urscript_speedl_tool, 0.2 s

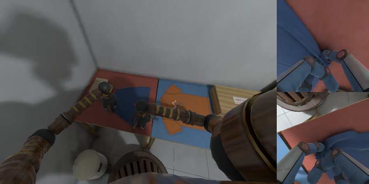R 21 872 317, 0 100 0, -23 0 97, 2, tips 0 -8 177, -26 0 113, 2 13 179, -136 0 162. L -227 871 461, 0 100 0, -53 0 -85, 3, tips 0 10 179, -26 0 113, 1 -12 179, -139 0 161. Base. Camera 891, 0 81 59, 100 0 0

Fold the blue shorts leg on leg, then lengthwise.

speedl(in_tool([-0.002, 0.001, -0.038, 0.01, 0.01, 0.02]), a=5) # right
rq_move(255) # right
set_thumb([0.000, 0.000, 0.000]) # right
set_index([0.000, 0.000, 0.000]) # right
set_middle([0.000, 0.000, 0.000]) # right
set_ring([0.000, 0.000, 0.000]) # right
speedl(in_tool([0.000, -0.003, -0.023, 0.01, 0.00, -0.04]), a=5) # left
rq_move(255) # left
set_thumb([0.000, 0.000, 0.000]) # left
set_index([0.000, 0.000, 0.000]) # left
set_middle([0.000, 0.000, 0.000]) # left
set_ring([0.000, 0.000, 0.000]) # left
set_base([0.000, 0.000, 0.00])
